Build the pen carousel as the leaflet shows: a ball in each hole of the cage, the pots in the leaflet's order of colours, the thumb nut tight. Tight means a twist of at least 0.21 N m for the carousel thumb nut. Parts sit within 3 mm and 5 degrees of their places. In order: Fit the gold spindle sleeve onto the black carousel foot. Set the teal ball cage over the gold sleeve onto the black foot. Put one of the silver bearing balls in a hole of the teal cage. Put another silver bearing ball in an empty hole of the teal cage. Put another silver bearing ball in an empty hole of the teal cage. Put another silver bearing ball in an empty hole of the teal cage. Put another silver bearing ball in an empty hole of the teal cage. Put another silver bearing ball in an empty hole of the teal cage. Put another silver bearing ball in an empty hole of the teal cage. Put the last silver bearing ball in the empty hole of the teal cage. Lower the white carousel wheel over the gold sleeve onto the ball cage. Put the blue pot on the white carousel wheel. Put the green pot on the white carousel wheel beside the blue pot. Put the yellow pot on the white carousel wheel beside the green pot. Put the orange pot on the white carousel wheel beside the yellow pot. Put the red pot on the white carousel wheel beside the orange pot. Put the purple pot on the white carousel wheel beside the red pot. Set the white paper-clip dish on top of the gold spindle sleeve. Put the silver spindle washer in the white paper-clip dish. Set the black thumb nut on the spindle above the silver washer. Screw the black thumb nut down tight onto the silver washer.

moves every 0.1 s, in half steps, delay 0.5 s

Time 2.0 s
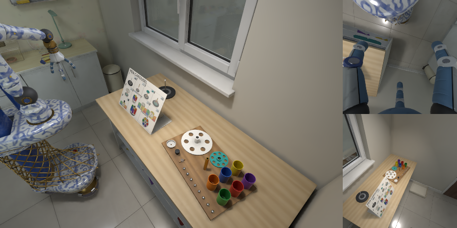C545 R312668524499600500457500590142t500418647i571541647m429541647e278581453

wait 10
R500494500
R500482500e500482500
R500466500e500464500
R500452500e500454500
R500446500e497456499
R500448500e497458499
R500456500e500458500
R500458500e502458499
R500462500e503458501
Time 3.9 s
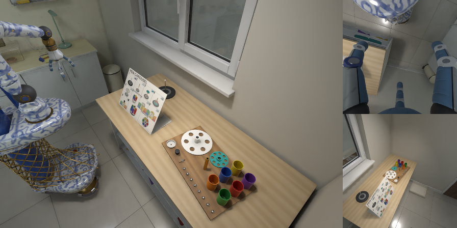C545 R311662524499600500457500590142t500418647i571541647m429541647e278575453

R502474499e503458503
hold
R500498500
hold
hold
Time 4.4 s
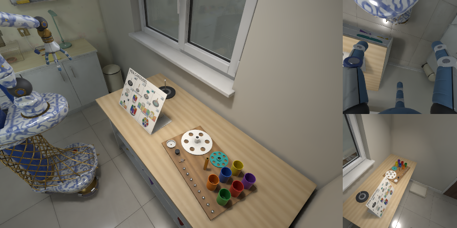C545 R311649524499600500457500590142t500418647i571541647m429541647e278564453

hold
B501499500
B503496501
B507490503
B512483505
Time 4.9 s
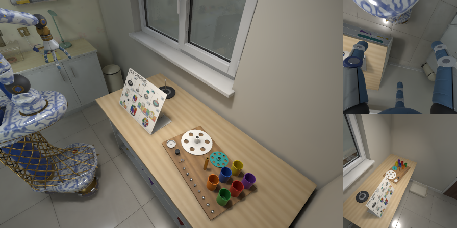C545 R311648524499600500457500590142t500418647i571541647m429541647e278561453

B517477507
B522472509
B526466511
B530460512
B533456513
B537451514
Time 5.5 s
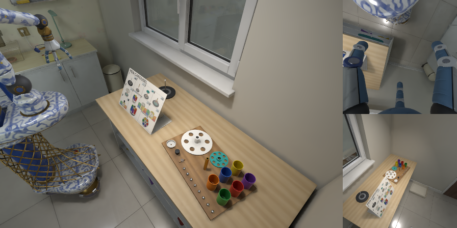C545 R316648521500600500456500590142t500418647i571541647m429541647e285561449

B539448515
B541446517
B544443518
B545442517
B545441517
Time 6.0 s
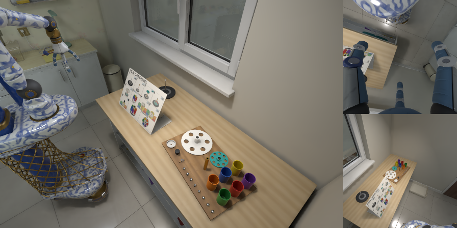C545 R336648511500600500452500588142t500418647i571541647m429541647e309561438

B544442518
B543444517
B542445516
B540447516
B537451515
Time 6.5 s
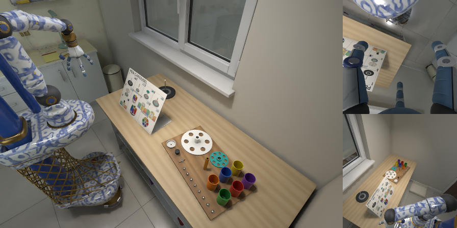C545 R365648498499600500447500585142t500418647i571541647m429541647e344561423

B535454514
B531458513
B527464511
B523469509
B519475507
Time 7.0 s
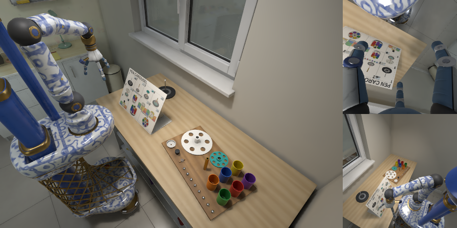C545 R395648488499600500442499581142t500418647i571541647m429541647e377561412

B514481506
B509488504
hold
hold
hold
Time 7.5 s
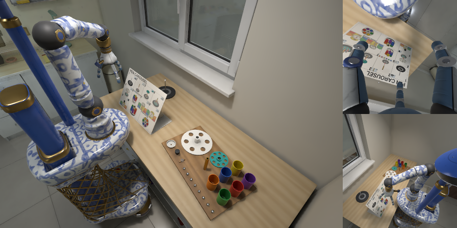C545 R415648482499600500439500579142t500418647i571541647m429541647e399561405

hold
hold
hold
R510492492500504500500
R524486479500508500500t500503500i498499500m502499500
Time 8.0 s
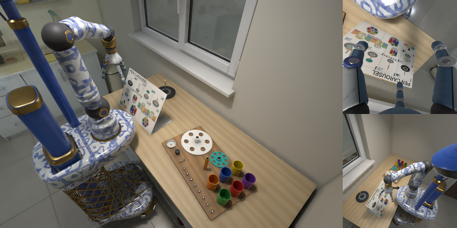C545 R419648480499600500438500578142t500418647i571541647m429541647e402561404

R548496460500512500500t500508500i493496500m507496500
R567510443500516500500t500512500i490494500m510494500
R581520434500516500500t500511500i491495500m509495500
R585524428499516498500t500508500i491495500m509495500
R585524428497518499500t500506500i491495500m509495500
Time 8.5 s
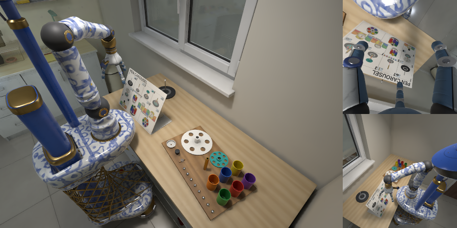C545 R420647479499600500439500580142t500418647i571541647m429541647e401561402

R586524427497518499500t500504500i491495500m509495500
R588526426499516498500t500505500i491495500m509495500
R588526426499516498500t500506500i491495500m509495500
R588526426497516497500t500508500i491494500m509494500
R587526429497516497500t500508500i490494500m510494500
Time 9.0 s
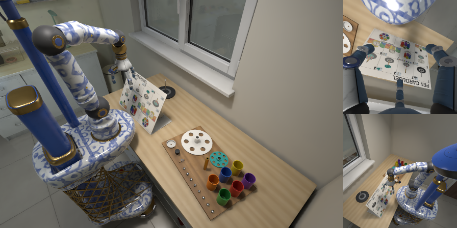C545 R439651463499600501451499587117t500433647i558533647m442533647e397562398

R588526426499516498500t500508499i490494496m510494496
R586526427499516498500t500508500i490494492m510494492
R588528426498516496500t500508500i490494488m510494488
R589528428498514496500t500510497i490494489m510494489
R586528427497514499500t500512492i490495493m510495493
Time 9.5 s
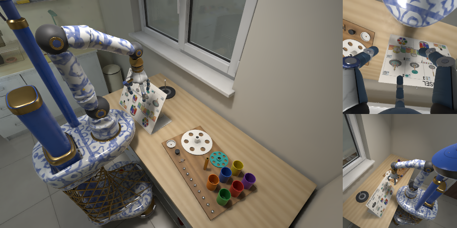C545 R462658444499600500465499593090t500443647i544525647m456525647e403561402

R587528429497516499500t500512489i491495497m509495497
R589530428498516496500t500512489i494497499m506497499
R588530426498514496500t500510493
R586528427499514498500t500508497i498499500m502499500
R587530429499516498500t500506499
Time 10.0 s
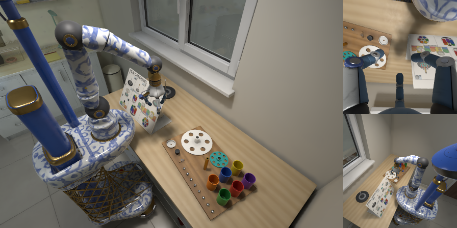C545 R484665425499600501478499597055t500456645i528516634m472516634e419561408

R589530428498516496500t500505500
R588530426498516496500t500497501i494496497m506496497
R585530429499516498500t500501500i500499500m500499500
R587532429499516498500i501501500m499501500
R587532429499516498500t500503499i503502501m497502501
